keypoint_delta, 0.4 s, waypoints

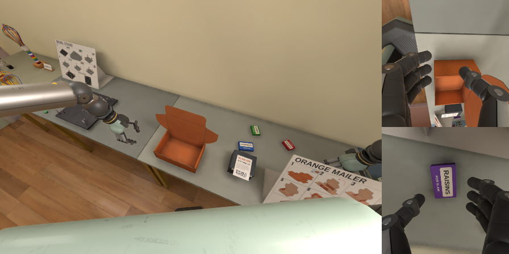R 705 685 222, 0 100 -1, -99 0 13, 67, tips 0 -42 145, 23 42 147, 0 43 147, -23 42 146. L -294 609 382, 29 96 3, 38 -14 91, 43, tips 0 31 145, 23 -30 147, 0 -30 147, -23 -30 147. Base. Head -5 54. Camera 762, 0 81 58, 100 0 0

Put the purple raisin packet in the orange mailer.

R499554498474501505527501498t500512500i500488500m500485500r500488500 L500500499502499505498500497t500500500i500500500m500500500r500500500 B500500500
